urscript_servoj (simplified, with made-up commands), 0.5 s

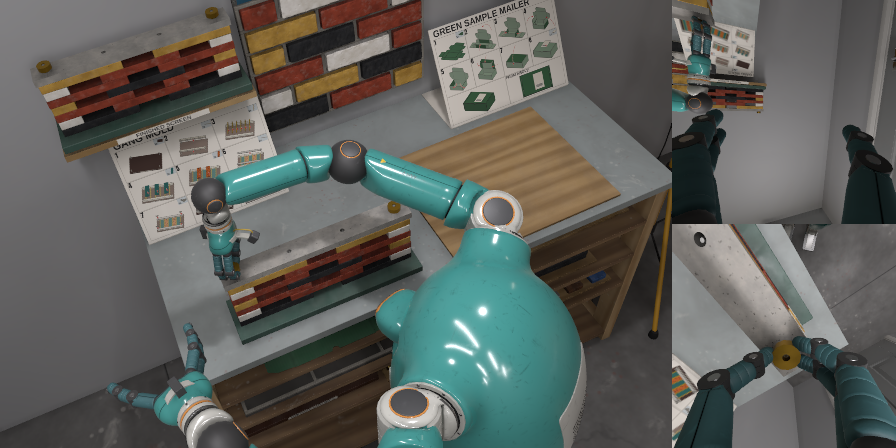R joints 112 27 -77 55 103 -96 -54, 553 -7 219, 0 0 -100, -28 96 0, 20, tips 0 -18 145, 12 17 146, -12 20 146. L joints 93 130 -61 125 -51 25 83, 432 348 461, 88 -41 -24, 42 91 0, 126, tips 0 75 145, 12 -74 147, -12 -74 147. Torso joints 478. Base. Camera -159 679 1421, 34 -55 -76, -90 -42 -10
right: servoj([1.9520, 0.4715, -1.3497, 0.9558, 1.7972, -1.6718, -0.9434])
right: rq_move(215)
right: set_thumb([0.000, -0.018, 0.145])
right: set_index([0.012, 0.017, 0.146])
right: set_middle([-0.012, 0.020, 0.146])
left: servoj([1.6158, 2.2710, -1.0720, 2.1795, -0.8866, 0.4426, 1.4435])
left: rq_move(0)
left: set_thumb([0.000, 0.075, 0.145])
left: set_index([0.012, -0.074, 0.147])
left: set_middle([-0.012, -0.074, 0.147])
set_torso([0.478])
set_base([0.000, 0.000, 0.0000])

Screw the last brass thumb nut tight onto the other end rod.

right: servoj([1.9824, 0.4771, -1.4245, 0.9643, 1.8616, -1.6277, 0.2083])
right: rq_move(246)
right: set_thumb([0.000, 0.013, 0.128])
right: set_index([0.012, -0.008, 0.134])
right: set_middle([-0.012, -0.007, 0.134])
left: servoj([1.6154, 2.2699, -1.0699, 2.1782, -0.8874, 0.4433, 1.4450])
